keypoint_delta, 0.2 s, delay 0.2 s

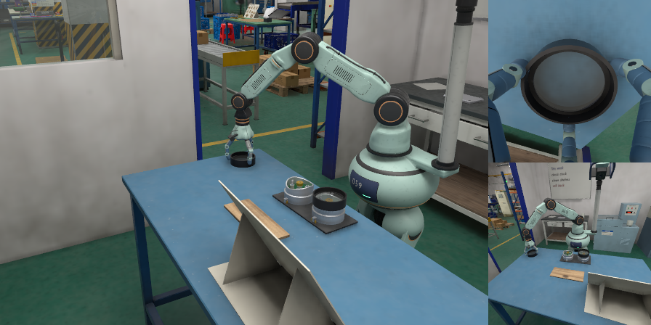R -9 721 1747, 0 100 -1, -47 1 88, 102, tips 0 -60 147, 52 28 146, -50 28 146. Base. Camera 749, 0 39 92, 100 0 0

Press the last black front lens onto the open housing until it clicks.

R504464493491500513506500485t500535495i454475487m546475487
